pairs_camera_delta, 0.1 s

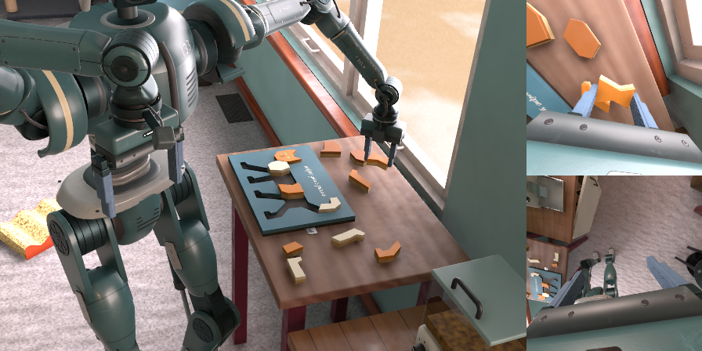R -174 22 980, -3 83 56, -69 39 -61, 110. L 318 -46 1856, -2 82 57, 89 27 -35, 56. Base. Camera 1070, 3 -83 -56

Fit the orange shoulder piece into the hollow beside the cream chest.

R: position x=+0 y=+0 z=+0 | L: position x=-38 y=-1 z=-6 rotation rx=-1.0 ry=+16.1 rz=+11.6 grip=-5 | base forward=+0 left=+0 turn_left=+0.0
